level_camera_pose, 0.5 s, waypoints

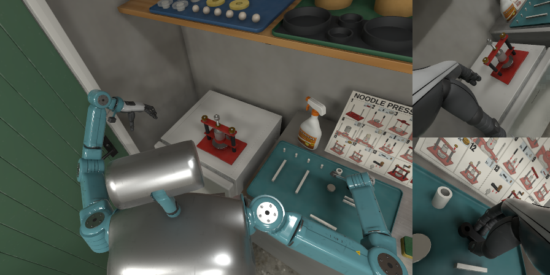R 483 967 455, 0 100 -1, 84 1 54, 22, tips 15 29 124, 24 66 125, 7 66 125. L -397 715 732, 0 100 0, -84 0 -54, 96, tips 15 12 123, 21 -106 124, 4 -106 125. Base. Camera 986, -12 76 64, 99 15 0
R621742364500600499584501554022t500500500i500500500m500500500 L401679433500600500416500446096t500500500i500500500m500500500 B500500500

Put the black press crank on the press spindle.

R621742364500600499584501554000t499503500i499496500m500493501
